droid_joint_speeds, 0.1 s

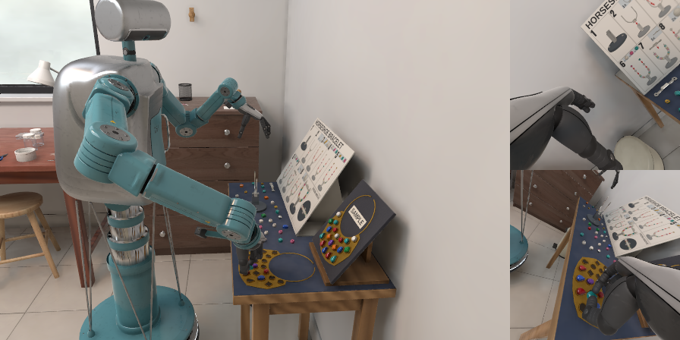R joints 66 80 -87 80 133 -51 -87, 417 -460 29, 0 1 -100, 47 88 1, 2, tips 19 34 106, 19 57 108, 7 44 63. L joints 30 34 -10 126 30 -101 27, 479 279 158, 0 0 -100, -100 0 0, 96, tips 15 12 123, 21 -106 124, 4 -106 125. Torso joints 301. Base. Camera 360 -1212 581, 8 93 -36, 100 -8 2

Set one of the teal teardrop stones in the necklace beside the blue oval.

[-0.09, -0.08, 0.01, -0.19, 0.12, -0.02, -0.18, 1.00, 0.000, 0.000, 0.000, 0.000, 0.000, 0.000, 0.000, 0.000, 0.000, 0.00, 0.00, 0.00, 0.00, 0.00, 0.00, 0.00, 0.00, 0.000, 0.000, 0.000, 0.000, 0.000, 0.000, 0.000, 0.000, 0.000, 0.000, 0.000, 0.000, 0.00]
